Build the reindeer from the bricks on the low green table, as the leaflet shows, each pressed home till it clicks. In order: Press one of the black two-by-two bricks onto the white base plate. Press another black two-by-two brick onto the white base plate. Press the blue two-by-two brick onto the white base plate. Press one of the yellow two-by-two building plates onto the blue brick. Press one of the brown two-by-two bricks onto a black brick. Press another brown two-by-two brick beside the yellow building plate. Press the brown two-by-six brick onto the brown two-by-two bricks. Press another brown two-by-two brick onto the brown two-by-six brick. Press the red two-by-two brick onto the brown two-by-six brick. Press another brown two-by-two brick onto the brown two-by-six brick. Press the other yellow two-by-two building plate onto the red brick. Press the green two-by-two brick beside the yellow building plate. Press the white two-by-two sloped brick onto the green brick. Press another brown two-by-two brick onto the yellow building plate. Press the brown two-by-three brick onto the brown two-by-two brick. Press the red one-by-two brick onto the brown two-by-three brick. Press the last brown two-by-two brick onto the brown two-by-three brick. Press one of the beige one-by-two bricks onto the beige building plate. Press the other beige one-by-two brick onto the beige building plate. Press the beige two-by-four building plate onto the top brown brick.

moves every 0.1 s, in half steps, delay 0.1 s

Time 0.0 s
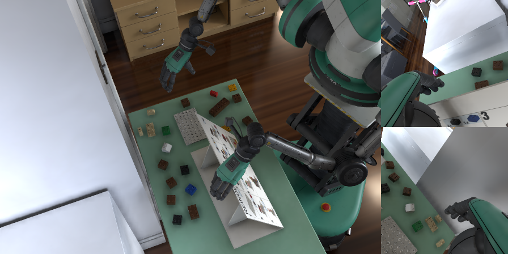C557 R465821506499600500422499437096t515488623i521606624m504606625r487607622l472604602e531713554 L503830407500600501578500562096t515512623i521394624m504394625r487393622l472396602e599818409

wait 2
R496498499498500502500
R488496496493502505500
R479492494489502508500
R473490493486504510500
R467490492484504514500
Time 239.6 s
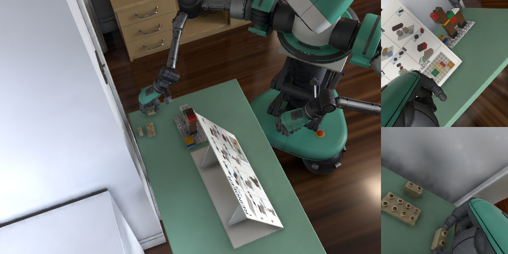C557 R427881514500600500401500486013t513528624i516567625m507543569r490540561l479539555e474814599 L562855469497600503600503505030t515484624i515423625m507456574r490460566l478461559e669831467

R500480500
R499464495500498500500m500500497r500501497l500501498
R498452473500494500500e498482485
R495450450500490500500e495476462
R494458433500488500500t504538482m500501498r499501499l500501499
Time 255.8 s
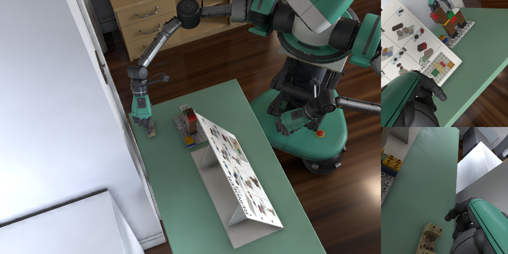C557 R428871493496600500512500401053t515501624i515593626m506543574r490540566l479539560e473814583 L562855469497600503600503505030t515484624i515423625m507456574r490460566l478461559e669831467

R500514500500486496500
hold
hold
R499500502
hold
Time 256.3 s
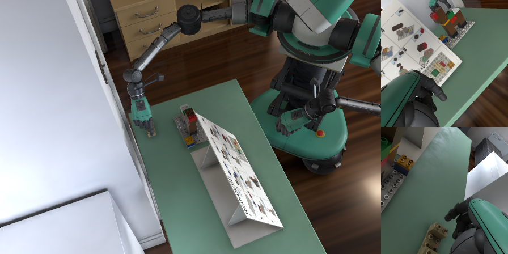C557 R428874493500600500524500403053t515501624i515593626m506543574r490540566l479539560e473816578 L562855469497600503600503505030t515484624i515423625m507456574r490460566l478461559e669831467

R500504500
R500518500
R497534501
R496536502500498500500
R497528501
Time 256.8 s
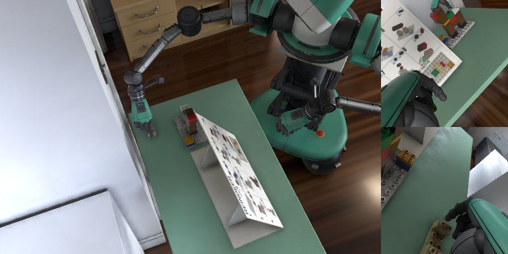C557 R427878493500600500523500403053t515501624i515593626m506543574r490540566l479539560e474818577 L562855469497600503600503505030t515484624i515423625m507456574r490460566l478461559e669831467

R500518500
R502510501
hold
R500500500
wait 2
Rt500503500i500499500
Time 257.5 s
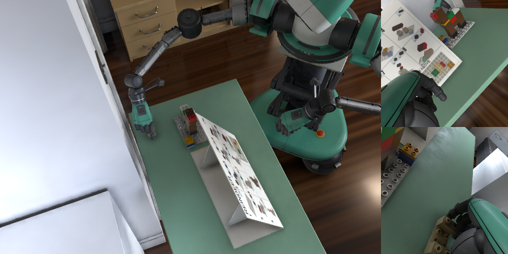C557 R427882493500600500524500403053t515501624i515593626m506543574r490540566l479539560e474820576 L562855469497600503600503505030t515484624i515423625m507456574r490460566l478461559e669831467

Rt500505500i500496500
Rt500505500
Rt500505500i500496500
Rt500505500i500496500
Rt500505500i500496500
Rt500504500i500495500
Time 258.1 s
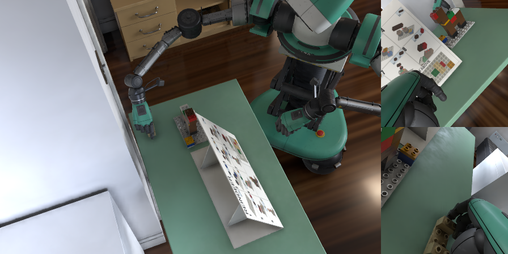C557 R427882493500600500524500403043t515508624i515589625m506543574r490540566l479539560e474820576 L562855469497600503600503505030t515484624i515423625m507456574r490460566l478461559e669831467

Rt500504500i500495500
Rt500504500i500495500
Rt500503500i500497500
Rt501509500i501490500m500500498r500500498l500500498
Rt501516498i502483499m500500497r500500497l501500497
Rt501517498i502482499m500500497r500500497
Rt501518498i502481499m500500497r500500497l501501497
Rm500500497r500500497
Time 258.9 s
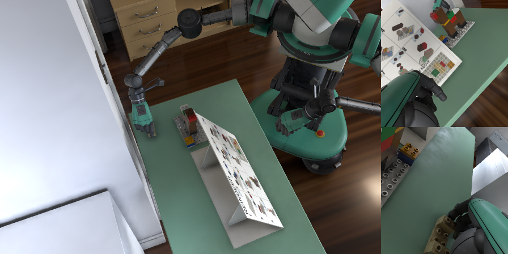C557 R427882493500600500524500403037t515512624i515586625m506543572r490540564l479539558e474820576 L562855469497600503600503505030t515484624i515423625m507456574r490460566l478461559e669831467

Rm500500497r500500497l500500498
Rm500500497r500500497l500500498
R499498502
R500484500500504500500m500500497r500501497l500501498
R500466500500508500500
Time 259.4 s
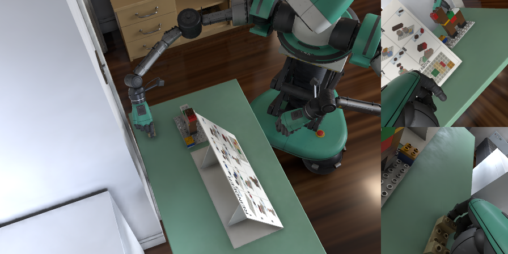C557 R427882493500600500524500403037t515512624i516585626m506543567r490540559l479540554e474820576 L562855469497600503600503505030t515484624i515423625m507456574r490460566l478461559e669831467

R503448499500518500500m500500497l500501498e496470526
R502442501500528500500
R504438500500534500500i500482498m500501498r499501499l500501499
R507438500500538500500
R515434498500540500500
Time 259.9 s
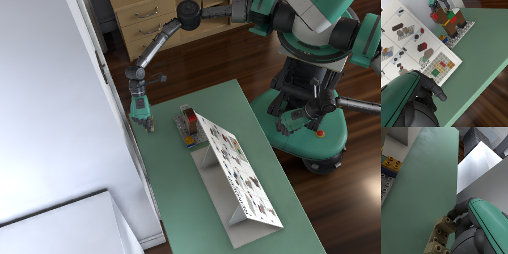C557 R427870494500600500506500400038t515512624i515585626m506544563r490541557l478541551e473814583 L562855469497600503600503505030t515484624i515423625m507456574r490460566l478461559e669830467

R523436497500540500500t502518498m500501500r500502499
R532440498500540500500
R537446497500540500500
R545454495499540497500
R552458494499540497500
